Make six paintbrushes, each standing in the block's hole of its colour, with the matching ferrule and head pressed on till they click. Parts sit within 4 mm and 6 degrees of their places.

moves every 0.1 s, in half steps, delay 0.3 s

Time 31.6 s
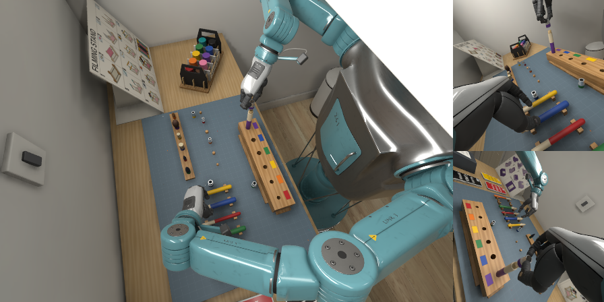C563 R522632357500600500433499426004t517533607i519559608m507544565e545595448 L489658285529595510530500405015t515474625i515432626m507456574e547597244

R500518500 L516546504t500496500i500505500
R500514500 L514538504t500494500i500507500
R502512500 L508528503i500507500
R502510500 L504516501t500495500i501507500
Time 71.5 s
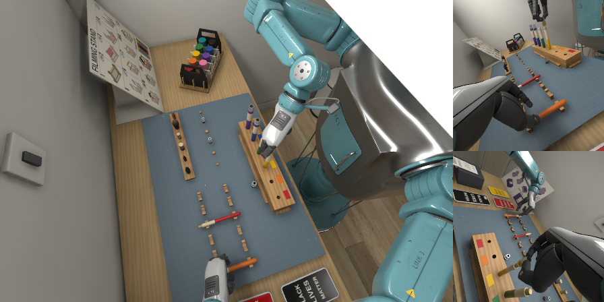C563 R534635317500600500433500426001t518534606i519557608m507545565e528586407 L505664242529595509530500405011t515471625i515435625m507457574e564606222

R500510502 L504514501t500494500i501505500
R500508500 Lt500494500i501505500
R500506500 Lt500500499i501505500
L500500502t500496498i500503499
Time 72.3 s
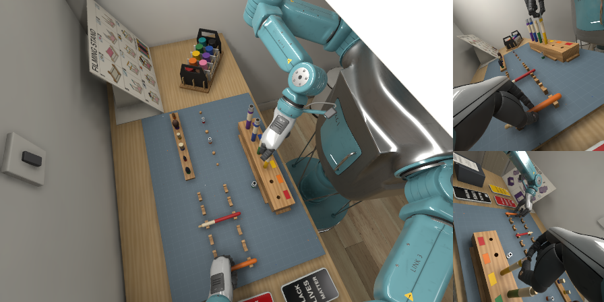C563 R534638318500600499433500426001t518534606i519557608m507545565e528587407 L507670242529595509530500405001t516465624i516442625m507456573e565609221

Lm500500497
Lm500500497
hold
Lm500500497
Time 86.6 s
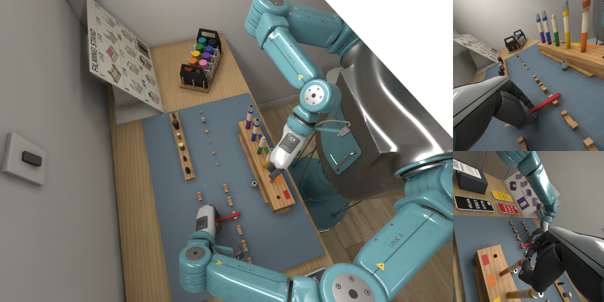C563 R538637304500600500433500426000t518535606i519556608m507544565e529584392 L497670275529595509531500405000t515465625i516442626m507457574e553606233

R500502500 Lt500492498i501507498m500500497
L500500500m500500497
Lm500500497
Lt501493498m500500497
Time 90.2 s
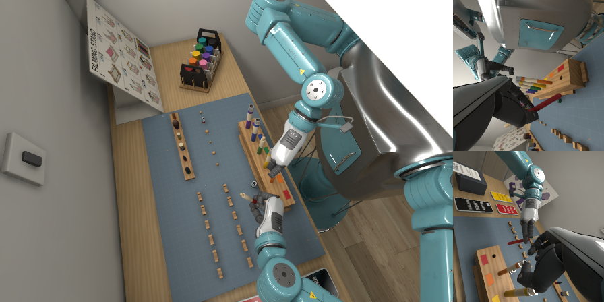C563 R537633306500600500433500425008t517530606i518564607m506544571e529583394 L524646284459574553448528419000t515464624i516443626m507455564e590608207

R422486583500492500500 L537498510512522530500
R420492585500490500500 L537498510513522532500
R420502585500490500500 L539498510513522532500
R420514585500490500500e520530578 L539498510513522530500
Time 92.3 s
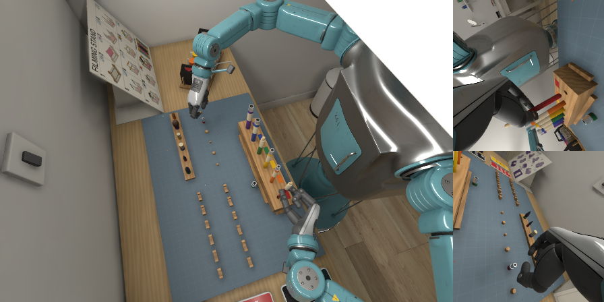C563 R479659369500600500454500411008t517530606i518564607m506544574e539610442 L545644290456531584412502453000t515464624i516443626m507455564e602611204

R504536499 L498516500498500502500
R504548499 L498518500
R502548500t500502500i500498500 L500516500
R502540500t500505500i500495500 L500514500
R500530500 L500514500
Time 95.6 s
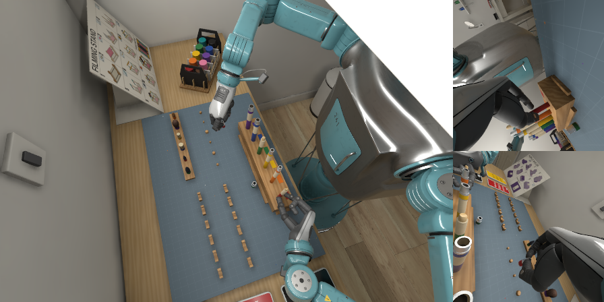C563 R502639341500600500445500416000t518536606i519556608m506545564e533598432 L547654285455531584412501452005t515467625i516440626m507455564e604613204

R569470418500508498500 L478464458t500513500i499487500m499499504
R570476416498508498500 L487478478m499501505
R572484414498508500500 Lm500501504
R572492414500508500500e501464401 Lm500501503
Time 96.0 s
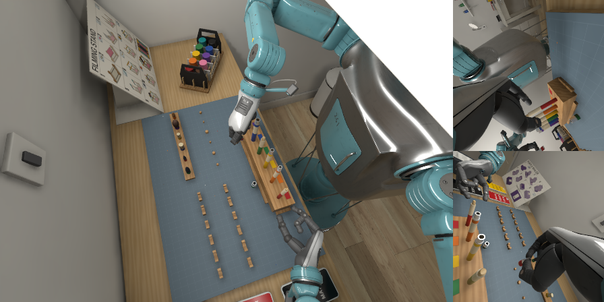C563 R517632324500600500441500420000t518536606i519556608m506545564e529589416 L544645273455531584412501453027t515481625i515424626m506455569e608610203

R572496414500508500500e508468394
R570498414498508500500e514474397
R567502419498506500500e517486401
R550512439500504500500
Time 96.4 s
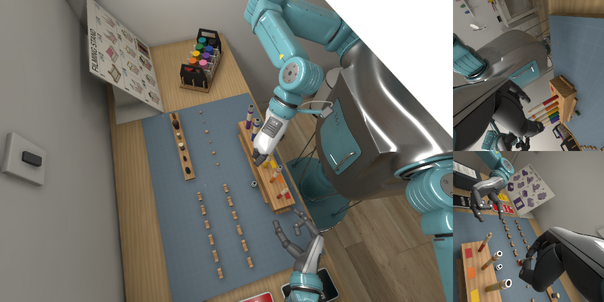C563 R532629306500600500436500423000t518536606i519556608m506545564e529582396 L543644272455531584412501453031t515485625i515421626m506457574e607610203

R532520462500504500500
R515516484
hold
R500502500
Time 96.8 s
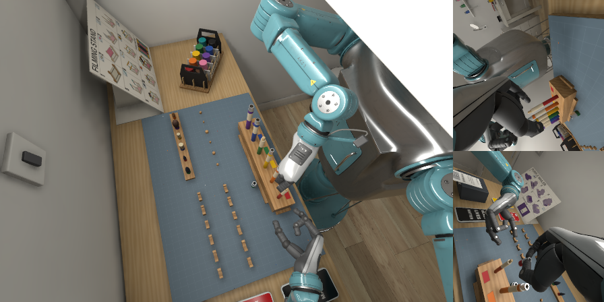C563 R542631292500600500433500426000t518536606i519556608m506545564e532581380 L543644272455531584412501453032t515485625i515421626m506457574e607610203

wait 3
Lt500501500i500498500
Lt500507501i500492501
Lt500516501i500483500
Lt500522499i501479498
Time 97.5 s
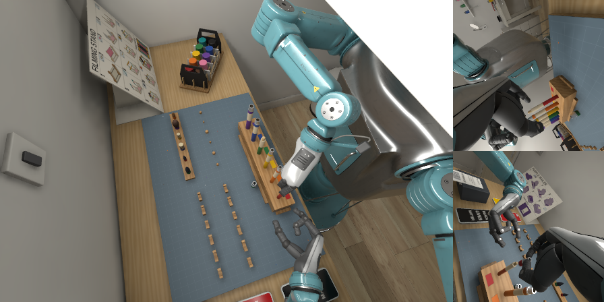C563 R543632292500600500433500426000t517536606i519556608m506545564e532581379 L543644272455531584412501453032t515485625i515420626m506457574e607610203

Lt500519497i501483497
hold
hold
hold
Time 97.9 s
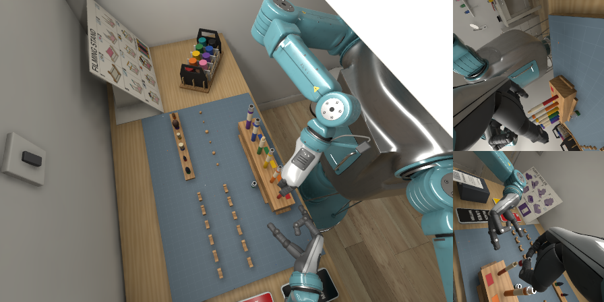C563 R543632292500600500433500426000t517536606i519556608m506545564e532581379 L543644272455531584412501453065t515507624i515398625m506457574e607610203

hold
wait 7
R501506496495500505500
R501510494490500511500
R501512496491500509500
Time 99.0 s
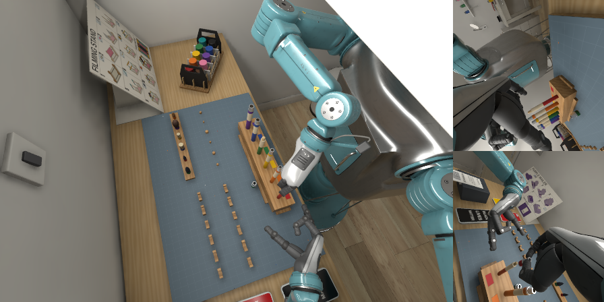C563 R543632292500600500433500426000t517536606i519556608m506545564e532581379 L543644272455531584412501453071t515512623i515395624m506457574e607610203

R500510498
R500512500
R500514500
R502512500
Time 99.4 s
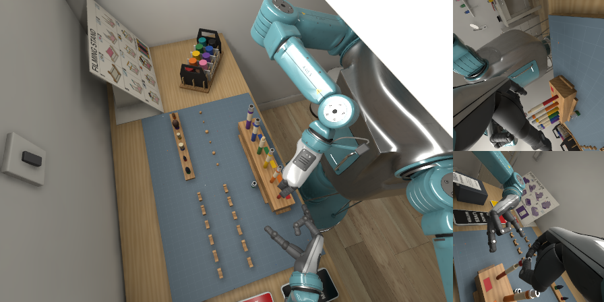C563 R543634291495600495433493426000t517536606i519556608m506545564e532582379 L543644272455531584412501453071t515512623i515395624m506457574e607610203

R502512502
R502510502
R502508502
R502506502
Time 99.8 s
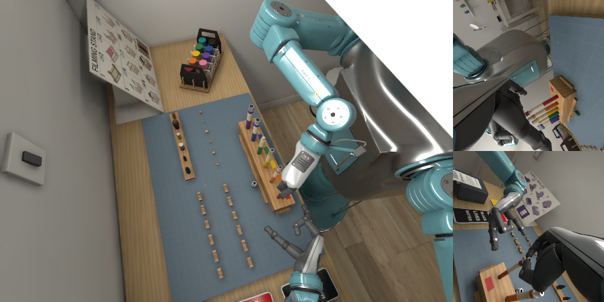C563 R543637291495600495433493426000t517536606i519556608m506545564e531584379 L543644272455531584412501453071t515512623i515395624m506457574e607610203

hold
hold
hold
hold
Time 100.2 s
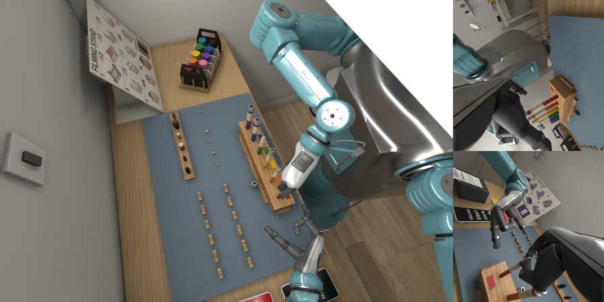C563 R543638291495600495433493426000t517536606i519556608m506545564e531584379 L543644272455531584412501453071t515512623i515395624m506457574e607610203

hold
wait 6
R500510500505500497500
R498520502507500493500t501502499i500496497
R498528502507500493500
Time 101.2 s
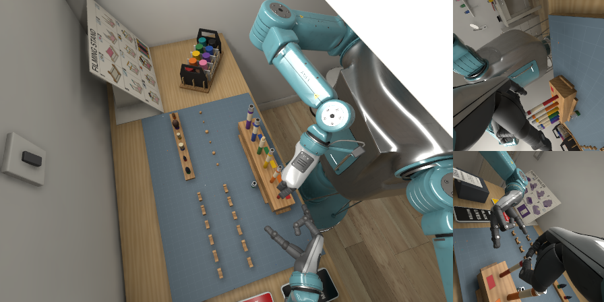C563 R543638291495600495433493426000t517536606i519556608m506545564e531584379 L543644272455531584412501453071t515512623i515395624m506457574e607610203

R497530504507500495500
R499536504
R499540506505500497500e496512499
R501538506
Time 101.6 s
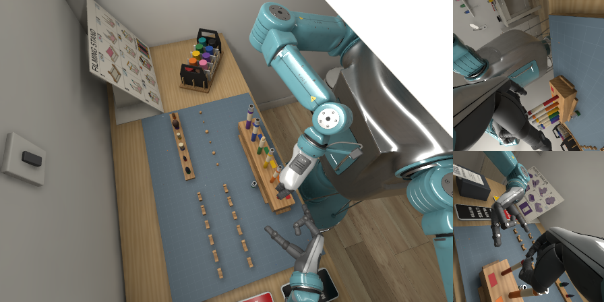C563 R543640292499600498433498426000t517536604i519556606m506545564e531586378 L543644272455531584412501453071t515512623i515395624m506457574e607610203

R501534504
R502524502
R500510500t500502501i500496501
R500498498t500501500i500498500
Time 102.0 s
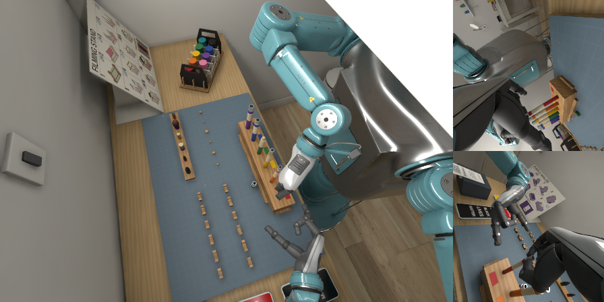C563 R543641292499600498433498426000t517536603i519557605m506545564e531585378 L543644272455531584412501453071t515512623i515395624m506457574e607610203

R500490498t500500499i500501499 L498500500
R500486498t500499500i500502499
R500486498t500497499i500502499 L498498502t500492502i500508502
R500486500t500497500i500503500 L489496506495496493500t500486502i500513502
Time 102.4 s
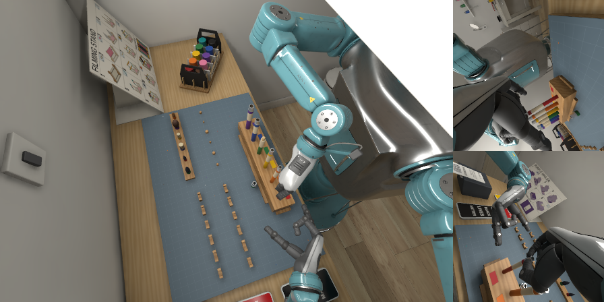C563 R543640292500600500433500426000t517536604i519557606m506545564e531585378 L543644272455531584412501453071t515512623i515395624m506457574e607610203

R500482500t500497501i499503501m500499504 L480492511490490486500t501485499i500516497
R500476500t500497502i499504502m500499507 L471488518487484480500t500488495i500511494
R495474503t500496502i499505502m500499507 L462484522484480475500t500490489i500510487e475488502
R477480517498500498500t500491503i499509501m500500505 L458482524482478473500t500489484i500511485
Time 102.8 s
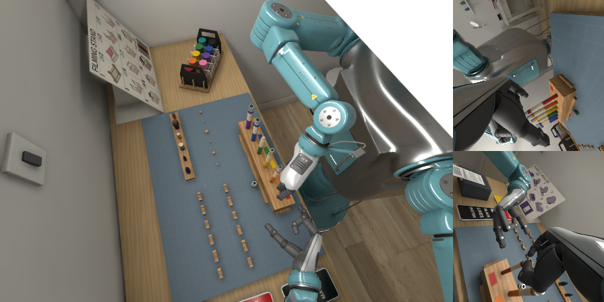C563 R543636291500600500433500426005t517533604i519561605m506544565e532583378 L541644273454536581414504450051t515499624i515409625m506457574e606610204

R454490535496502497500i499507501 L458482524482478473500t501490487i501510489
R431498556495502495500t499495500m500500502 L458484524482478473500t501488492i501510495
R415498568493502495500e481522596 L460486524482478473500t501490497i501506499
R410502573493504495500i500501500m500500501e487524599 L465490527482478473500t501495499i501505500
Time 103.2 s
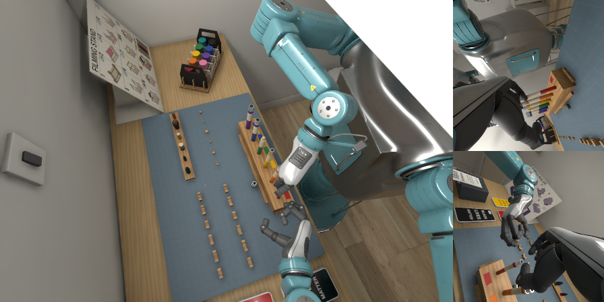C563 R539632295501600499432500426017t517524607i517569607m506543572e531582383 L533641277451554568424512437029t516485609i516424608m506457574e600608204

R410506573493504495500e494526592 L469494528482478473500t501494500i501505500
R410512573493504495500 L475500529482478473500t499503500i500502499m500500499
R408514573493504495500 L479504531482478473500t499504500i500502500m500499500
R410518573493504495500 L485510534482478473500t500499500
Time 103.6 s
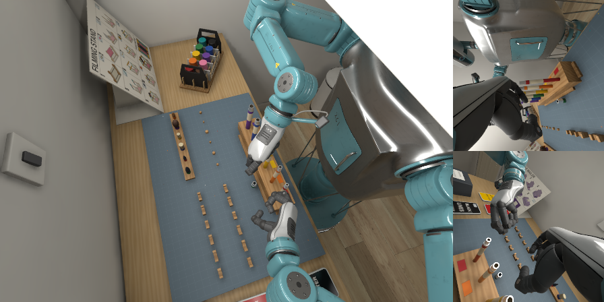C563 R521633309505600494431499428019t516523606i517571608m506543574e528588403 L525639282454572553437516424016t517475606i517432608m506457574e591606207

R412522571495504495500 L489514533482478473500m500500501
R412528571495504495500 L493520533482478471500t501496500
R412530569493504495500 L496524536482478473500t500500499i500502500
R412534569493504495500e510530538 L502528537482478473500t500498499i501504499m500500497
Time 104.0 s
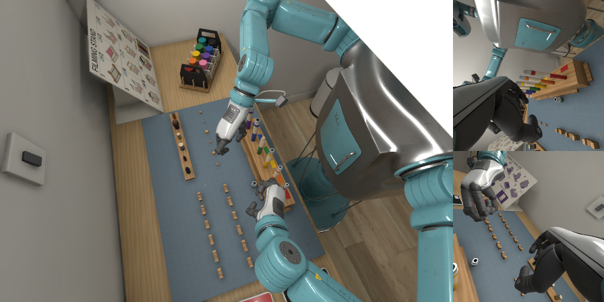C563 R502636324508599488429498430019t516523606i517571608m506543574e529596419 L522642288463586535453516413015t517475606i517433608m506456574e583602210

R412534569493504495500 L506530537482478473500t500501500i500501500m500500499e460476526
R412534569493504495500 L506532537484478473500t500498500i500502499m500500499e457474532
R412534569493504495500 L504532539484478473500t500499501i499498501m500500502
R412536569495504495500 L504532537482478473500
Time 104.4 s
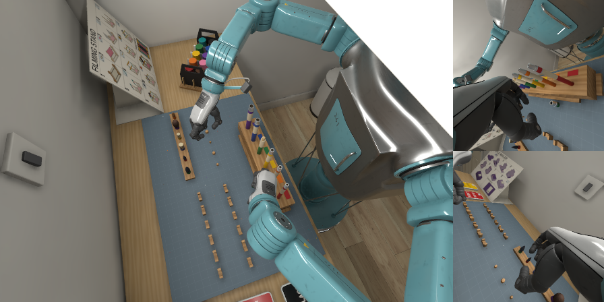C563 R484643339512598483427497432019t516523606i517571608m506543574e531603427 L523648295477595519471511405012t517473606i518436607m506456573e574598215

R412536569495504495500 L505532535482480475500
R412534569494504497500 L504534527487484480500
R417534566494504497500 L503532517492490487500
R438536549494502497500 L501522506497494493500
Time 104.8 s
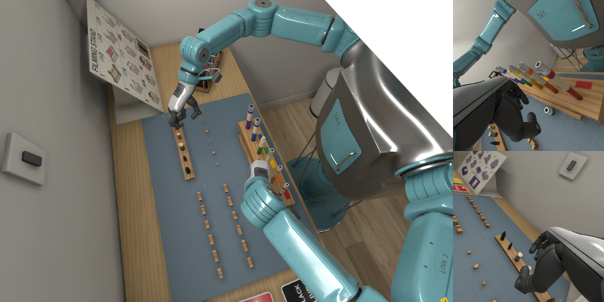C563 R466650353516596478425497434019t516523606i517571608m506543574e531609427 L524655302494600504487503401012t517472607i517434608m506457574e565594223

R461534530 L500508502
R481522515
hold
hold
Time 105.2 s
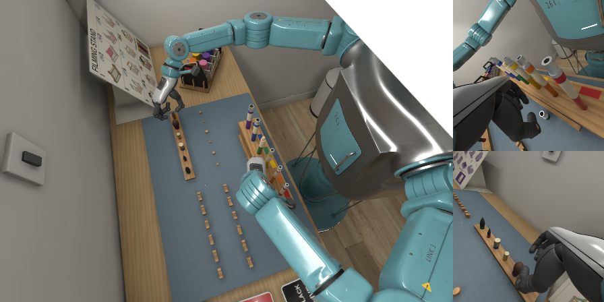C563 R453657364518595473424496435019t516523606i517571608m506543574e528614418 L525659304500600500492500400012t517472607i517434608m506457574e561594226

hold
hold
hold
hold
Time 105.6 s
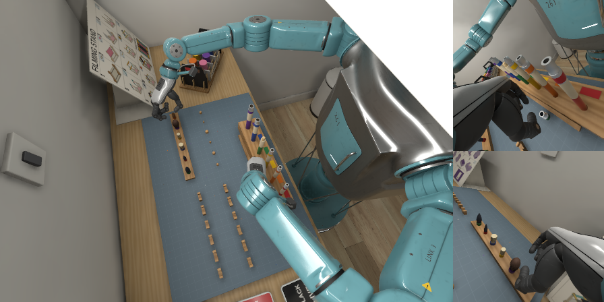C563 R452658364518595474424496435019t516523606i517571608m506543574e528615418 L525659304500600500492500400012t517472607i517434608m506457574e561594226

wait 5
R510512489 L502516500
R518528478 L504534501
R515546482 L504548501
R505552491t501502500i500497500 L502550500t501497500i501503500
R500548498t501505500i500495500 L500542500t501495500i501506500
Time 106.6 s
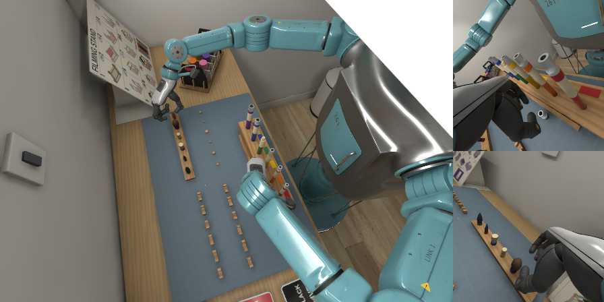C563 R454661362517595474424496436019t516523606i517571608m506543574e529616419 L525662304500600500492500400012t517472607i517434608m506457574e561595226

R500536500 L500528500
R500518500i501495500 L500514500t500497500i500506500
Ri501495500 Li501506500
R500500500t500502500i500495500 L498500500t500499500i501506500
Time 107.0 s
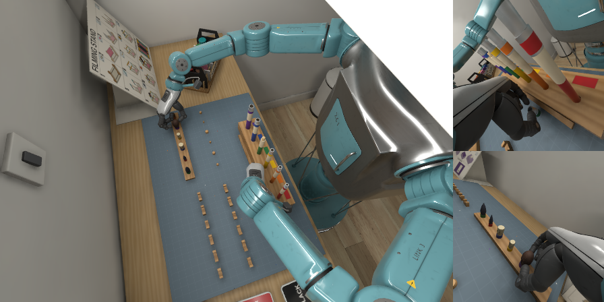C563 R455670361518595474424496435014t517527606i517567608m506543574e529621418 L525671304500600500492500400006t518468607i518438608m506457574e560599226

Rt500502500i500495500 Lt500502499i500501498
Rt500503500i500495500 Lt500499498i500502497m500500497
Rt500500499i500499499 L498502502t500497498
Rt501502499i501497498m500500498 Li500503499m500500497
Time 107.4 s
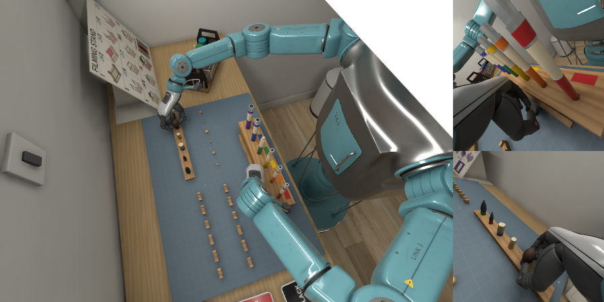C563 R455671361517595474424496435008t517529606i518562608m506543574e529622418 L525671304500600500492500400004t518468607i519443609m506457574e560600226

Rt501505498i501495497m500500497 L500496502m500500497
Rm500500497 L500474500m500500497
Rt500506498i501493497m500500497 L498450502500504500500m500500497
Rm500500497 L495424509500512500500m500500497
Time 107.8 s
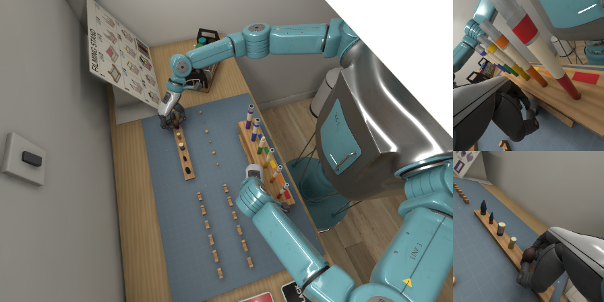C563 R455671361518595474424496436006t518530606i518561608m506543572e529622418 L525671305500600500492500400002t518466606i518442608m506456571e559600227

Rt500506498i501492497m500500497 L491410521500522500500
Rm500500497 L489404529500530500500m500500497
Rm500500497 L491408535500534500500
Rt500506497m500500497 L496416542500536500500
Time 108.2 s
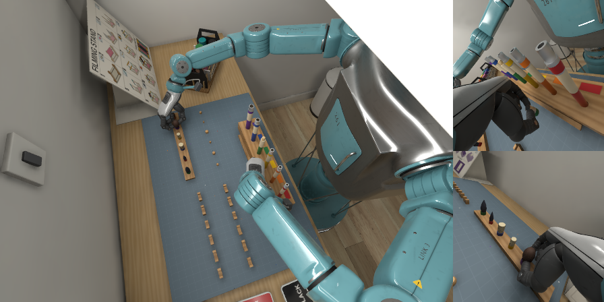C563 R455671361517595474424496436005t518532606i518560608m506544568e529622418 L524657307500600500484500401002t518466606i518442608m506456567e559594228

Ri502491496m500500497 L501424547500536500500
Rm500501498 L508434552500536500500
Rt500506497 L516444555500536500500
Ri501491495m500501499 L527458563500536500500
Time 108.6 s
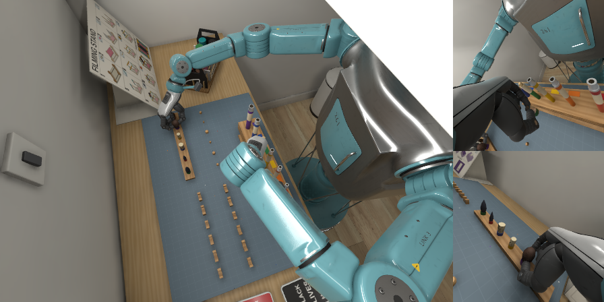C563 R455671361518595474424496436005t518532606i518560608m506544564e529622418 L523639315499600500460500408002t518466606i518442608m506456565e553588238

Rt500507497i501490495 L534474566500532498500
L529498551500524500500
L519516531500514500500
Rt500507496 L510516514500506500500
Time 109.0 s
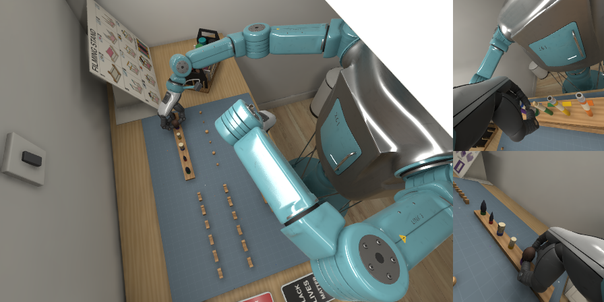C563 R455671361518595474424496435005t518532606i518560608m506545563e529622418 L528630328500600500438500422002t518466606i518442608m506456565e547585251

Rt500508496
hold
hold
Ri502489494
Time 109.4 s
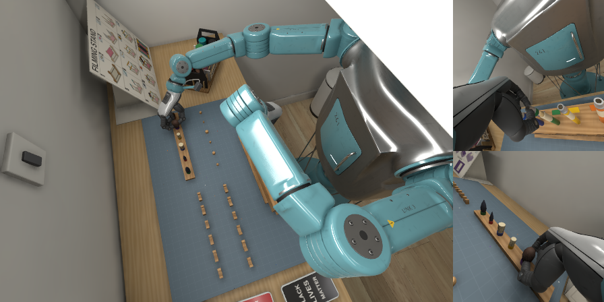C563 R455671361518595474424496435005t518532606i518560608m506545563e529622418 L531632332500600500433500426002t518466606i518442608m506456565e545585254

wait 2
L502512498e500498500
Re498492502 L502520498
L502522498
L500516500
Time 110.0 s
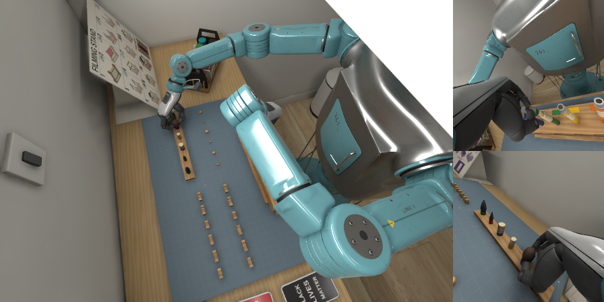C563 R455671361518595474424496436005t518532606i518560608m506545563e529622418 L531632332500600500433500426002t518466606i518442608m506456565e545585254

L500514500
L500512502
L500512500
L500508500
